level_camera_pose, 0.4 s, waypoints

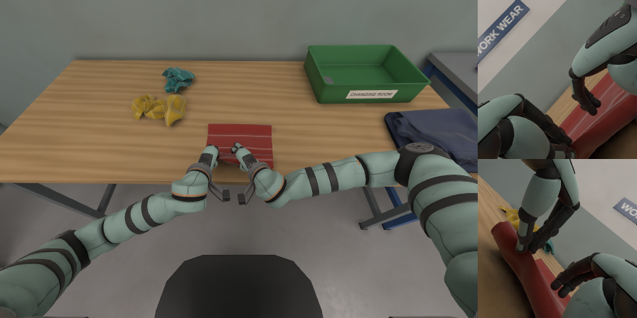R -5 506 333, -25 84 49, -38 -55 74, 44, tips 13 11 105, 17 67 105, 3 67 105. L -73 482 322, 7 87 50, -12 50 -86, 0, tips 13 -31 106, 17 -43 106, 4 -43 106. Base. Head 0 48. Camera 534, 0 84 55, 100 0 0
R499627333475584549462445574044t500500500i500500500m500500500 L482621330507587550488550414000t500500500i500500500m500500500 B500500500 E500500

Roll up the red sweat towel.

R500627337477584549465445576044 Lt502479492i500511495m500506497
